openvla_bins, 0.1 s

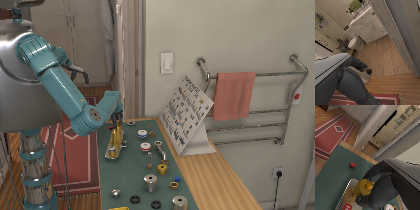R -206 107 1550, -2 92 39, 15 -39 91, 37, tips 15 20 124, 24 72 125, 6 73 125. L -479 -128 1851, -2 92 39, -71 27 -66, 96, tips 15 12 123, 21 -106 124, 4 -106 125. Base. Camera 780, 2 -92 -39

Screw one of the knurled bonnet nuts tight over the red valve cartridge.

128 128 128 128 140 133 59 128 128 128 128 128 128 128 128 128 128 128 128 128 128 128 255 128 128 128 128 128 128 128 128 128 128 128 128
